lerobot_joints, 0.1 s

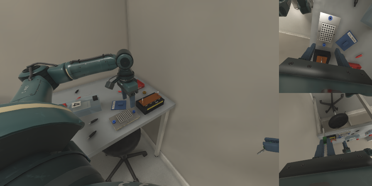R joints 112 70 -106 124 118 -49 -25, 409 -147 190, 21 67 -71, -95 32 2, 10. L joints 78 72 -70 118 90 -99 26, 387 325 116, 1 1 -100, 32 95 1, 64. Torso joints 316. Base. Head 36 37. Camera 100 51 458, 65 47 -60, 58 -81 0
{"right_j1.pos": 112.3, "right_j2.pos": 69.6, "right_j3.pos": -105.6, "right_j4.pos": 123.5, "right_j5.pos": 117.7, "right_j6.pos": -49.0, "right_j7.pos": -25.1, "right_grip.pos": 9, "left_j1.pos": 78.3, "left_j2.pos": 72.4, "left_j3.pos": -70.1, "left_j4.pos": 118.0, "left_j5.pos": 90.2, "left_j6.pos": -99.0, "left_j7.pos": 26.0, "left_grip.pos": 59, "t1.pos": 315.6, "forward.pos": 0.0, "left.pos": 0.0, "turn_left.pos": 0.0, "pan.pos": 35.7, "tilt.pos": 36.9}

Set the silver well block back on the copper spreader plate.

{"right_j1.pos": 112.3, "right_j2.pos": 69.6, "right_j3.pos": -105.6, "right_j4.pos": 123.4, "right_j5.pos": 117.6, "right_j6.pos": -49.0, "right_j7.pos": -25.1, "right_grip.pos": 0, "left_j1.pos": 74.5, "left_j2.pos": 77.8, "left_j3.pos": -71.1, "left_j4.pos": 123.0, "left_j5.pos": 88.9, "left_j6.pos": -94.8, "left_j7.pos": 25.7, "left_grip.pos": 59, "t1.pos": 315.6, "forward.pos": 0.0, "left.pos": -0.2, "turn_left.pos": 0.0, "pan.pos": 35.7, "tilt.pos": 36.9}
